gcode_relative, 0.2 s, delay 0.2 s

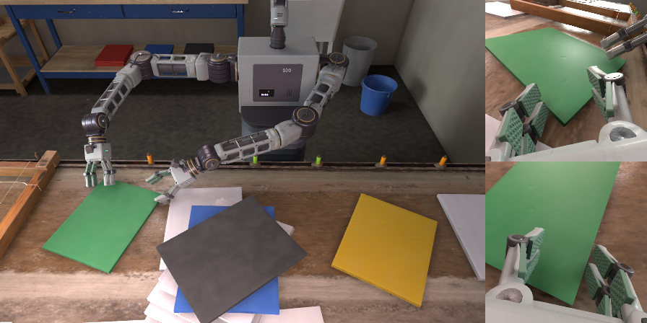R 561 -690 43, 69 9 -72, -14 -96 -26, 70. L 601 -464 50, 34 -85 -40, -79 -48 37, 69. Camera 1432 -109 1000, -72 -3 -69, -3 100 -1

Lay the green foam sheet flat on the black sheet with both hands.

T1 G91 G1 X0.0 Y0.0 Z0.0 A0.0 B0.0 C0.0 S70.4
T2 G91 G1 X0.2 Y-0.5 Z-3.4
